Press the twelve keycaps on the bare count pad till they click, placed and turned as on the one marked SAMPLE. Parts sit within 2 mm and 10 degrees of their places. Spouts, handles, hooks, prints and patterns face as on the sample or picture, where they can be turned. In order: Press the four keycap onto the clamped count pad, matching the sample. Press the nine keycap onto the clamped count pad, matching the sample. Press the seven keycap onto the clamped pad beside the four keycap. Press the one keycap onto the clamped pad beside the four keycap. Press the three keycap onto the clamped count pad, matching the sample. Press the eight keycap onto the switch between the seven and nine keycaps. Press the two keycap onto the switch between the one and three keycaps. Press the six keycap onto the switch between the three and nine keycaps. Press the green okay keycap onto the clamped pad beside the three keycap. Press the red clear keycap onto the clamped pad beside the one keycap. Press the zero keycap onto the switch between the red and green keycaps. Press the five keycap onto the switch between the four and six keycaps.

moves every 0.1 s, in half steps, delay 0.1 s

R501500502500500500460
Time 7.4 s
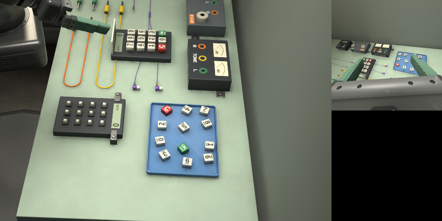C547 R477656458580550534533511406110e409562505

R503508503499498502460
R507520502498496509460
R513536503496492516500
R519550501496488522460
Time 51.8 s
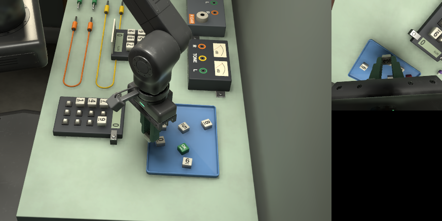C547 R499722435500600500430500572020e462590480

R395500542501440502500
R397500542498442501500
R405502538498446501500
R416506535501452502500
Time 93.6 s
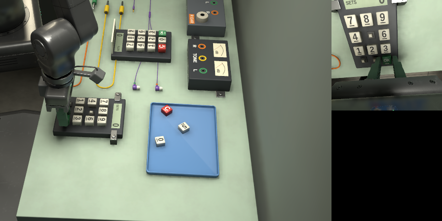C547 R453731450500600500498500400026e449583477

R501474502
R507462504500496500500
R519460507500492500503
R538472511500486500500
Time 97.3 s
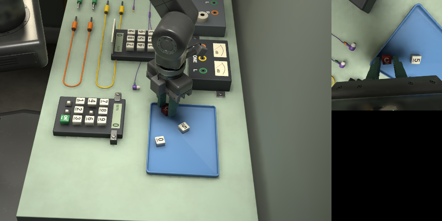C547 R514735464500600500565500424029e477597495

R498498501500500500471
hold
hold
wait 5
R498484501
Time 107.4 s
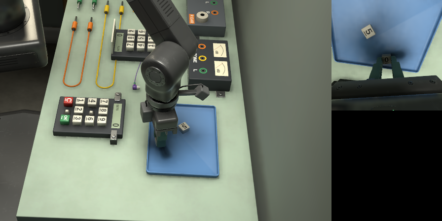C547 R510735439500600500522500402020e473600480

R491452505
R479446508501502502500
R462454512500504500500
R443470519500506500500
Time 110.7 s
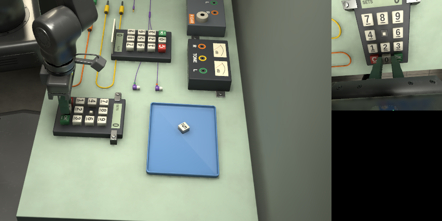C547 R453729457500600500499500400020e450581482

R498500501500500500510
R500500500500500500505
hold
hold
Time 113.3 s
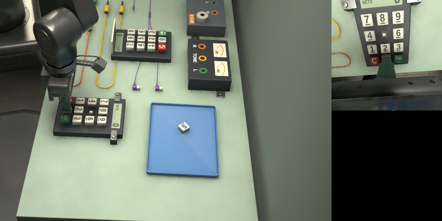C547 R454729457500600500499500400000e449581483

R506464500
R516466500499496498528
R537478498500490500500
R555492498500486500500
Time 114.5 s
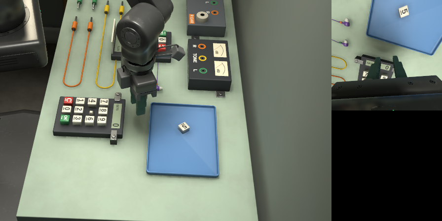C547 R502722453500600500540500408028e465588490

R589512493500476500500
R575518494500480500500
R559520495499484498500
R547520496499488498500
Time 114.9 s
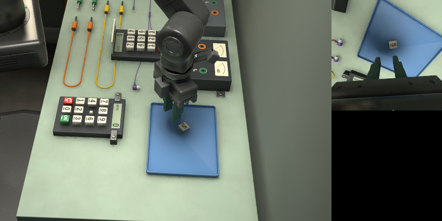C547 R519726451499600500554500416028e474596490

R529516499499492498500
R516512500
R506504500
R501500502500500500500
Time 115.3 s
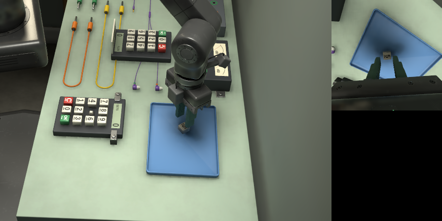C547 R524729451500600500557500418028e478600489

hold
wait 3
R496498501
hold
hold
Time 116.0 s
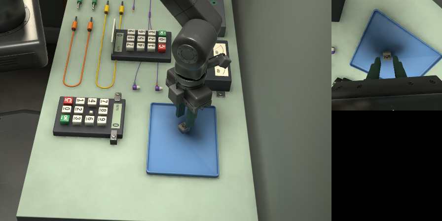C547 R524729451500600500557500418028e477600489

hold
R498510499
R498522499
R498524499
R498520501
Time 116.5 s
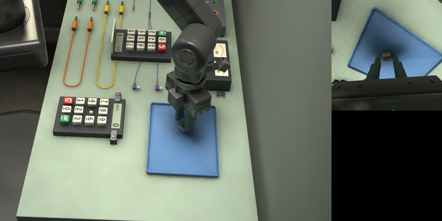C547 R524733450500600500557500418028e479602488

R498514501
R499506502
hold
hold
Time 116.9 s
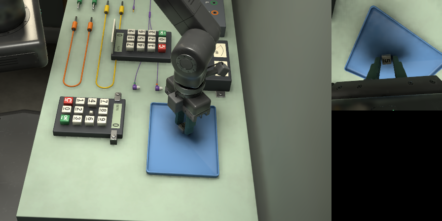C547 R524735451500600500557500418028e480604488

R498498501500500500472
hold
hold
hold
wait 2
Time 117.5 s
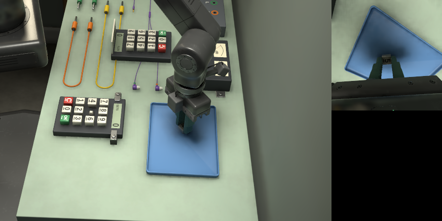C547 R524735450500600500557500418020e480604488

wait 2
R498484501
R496468501
R488450503500496500500
R478446504500490500500
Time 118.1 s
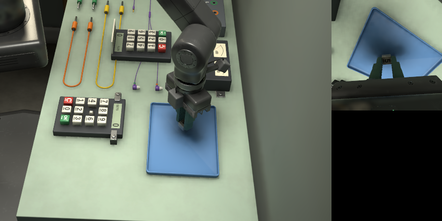C547 R523729451500600500558500419020e477600489

R462454506500482500500
R446470506500474500500
R426484509500464500500
R408494512500456500500
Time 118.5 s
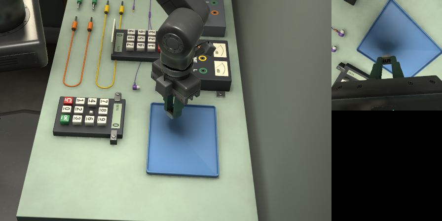C547 R512722452500600500572500431020e469591491

R394498514500450500500
R386498516500446500500
R388500515501448502500
R396502513501452502500
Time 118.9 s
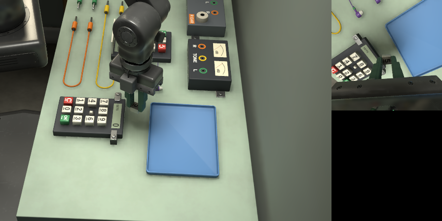C547 R489722455500600500593500463020e459583490

R410506512500456500500
R424510510500462500500
R440512508501470502500
R453512509499478502500
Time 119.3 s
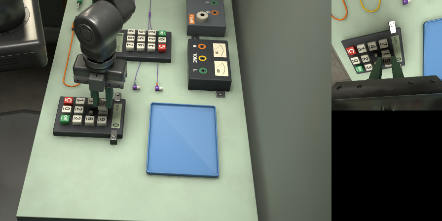C547 R473724457500600500600500491020e454581488

R467508507498486501500
R481504505500490500500
R492502502
hold
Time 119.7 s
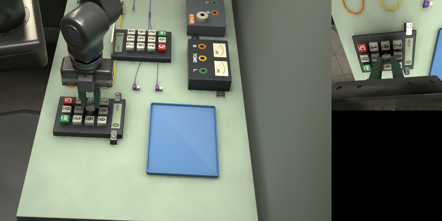C547 R468726457500600500600500499020e453581487

hold
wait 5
R501506502
R501512502
R500512500
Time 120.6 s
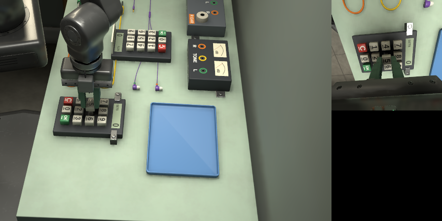C547 R468727457500600500600500499020e454582487

R498510501
R499508502
R499506502
R498504501
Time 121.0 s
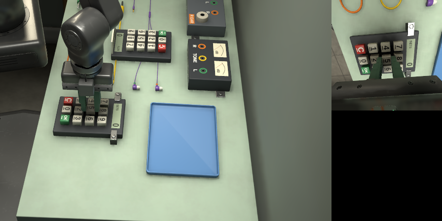C547 R468729457500600500600500499020e456583486

R498502501499500498510
R499500502499500498505
hold
hold
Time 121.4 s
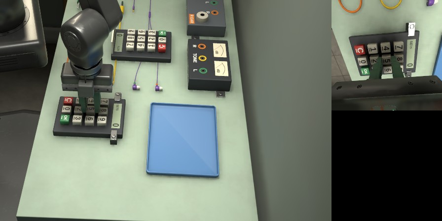C547 R468730457501600500600499499030e456583485

hold
hold
R500498500
R500492500
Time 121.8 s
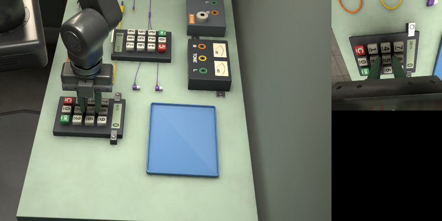C547 R468730457501600500600499499025e456583485

R498488501
hold
R499496502
R499498502500500500475
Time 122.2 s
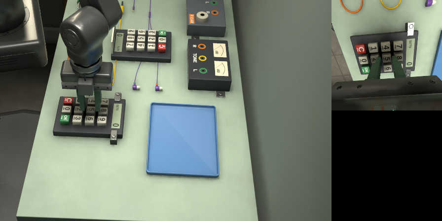C547 R468728457501600500600499499025e455582486

hold
hold
hold
hold
hold
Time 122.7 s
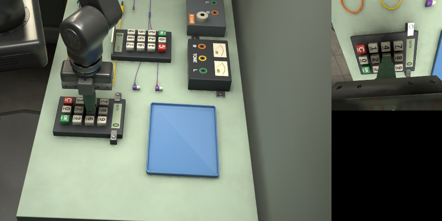C547 R468728457501600500600499499000e455582486

R500500500
R500504500
R499510502
R499516502
R499518502
R500520500
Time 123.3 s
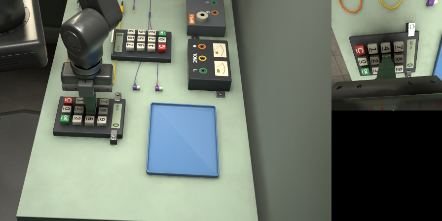C547 R468730457501600500600499499000e456584485

R498526501
hold
hold
R501512502
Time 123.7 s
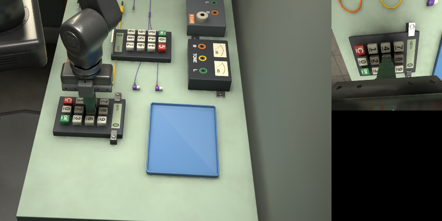C547 R468730457501600500600499499000e456584485

R499498502
R499486502
R498474501500500500540
R498458501500500500540
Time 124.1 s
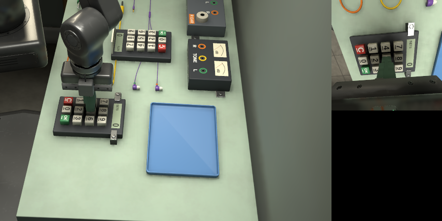C547 R468727457500600500600500499000e454582487

R498446501500500500540
R497438503500500500540
R495438503500500500540
R494446502500500500540
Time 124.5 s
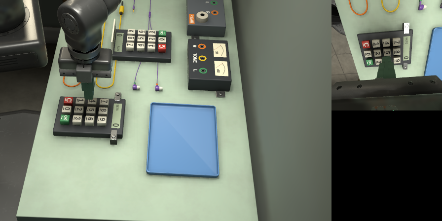C547 R467715457500600500600500499000e444574493

R496458501500500500540
R496472501500500500540
R497484503500500500540
R499492502500500500540
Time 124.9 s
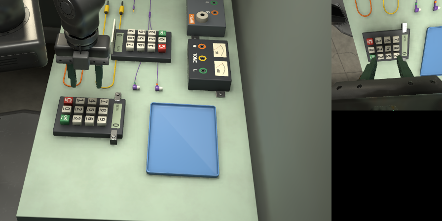C547 R467708457501600500600499499067e438571497

R501498502498500501533
hold
R499500502500500500500
hold
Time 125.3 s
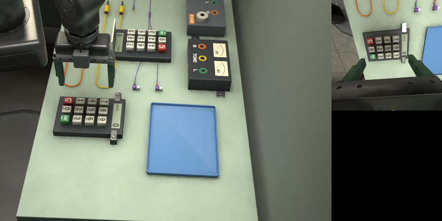C547 R467708458500600500600500499100e438571497

hold
hold
hold
hold
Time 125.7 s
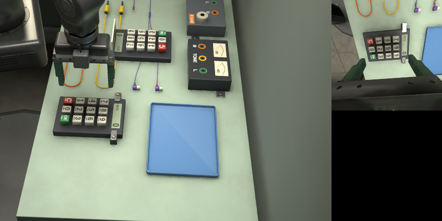C547 R467708457500600500600500499100e438571497

hold
hold
hold
hold
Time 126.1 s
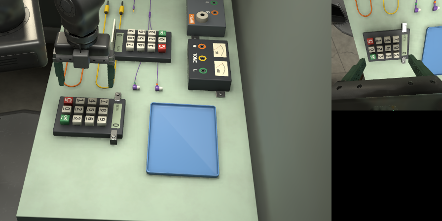C547 R467708457500600500600500499100e438571497

done
